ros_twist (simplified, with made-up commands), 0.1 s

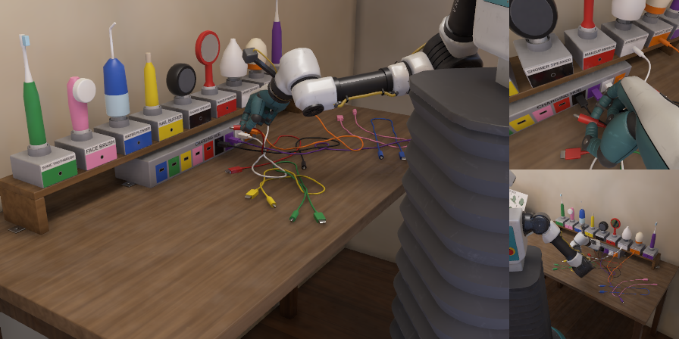R 384 -508 85, 51 1 -86, 1 -100 0, 0, tips 19 34 107, 19 54 109, 6 45 62, -10 43 55, -22 42 50. Base. Camera 469 827 533, -8 -92 -38, -100 9 -1

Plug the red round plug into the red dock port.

twist: {linear: {x: -0.084, y: -0.088, z: 0.057}, angular: {x: -0.01, y: 0.03, z: -1.05}}
gripper: {position: 0.000}
thumb: {thumb_x: 0.000, thumb_y: 0.000, thumb_z: 0.000}
index: {index_x: 0.000, index_y: 0.000, index_z: 0.000}
middle: {middle_x: 0.000, middle_y: 0.000, middle_z: 0.000}
ring: {ring_x: 0.000, ring_y: 0.000, ring_z: 0.000}
little: {little_x: 0.000, little_y: 0.000, little_z: 0.000}
cmd_vel: {linear: {x: 0.000, y: 0.000}, angular: {z: 0.00}}
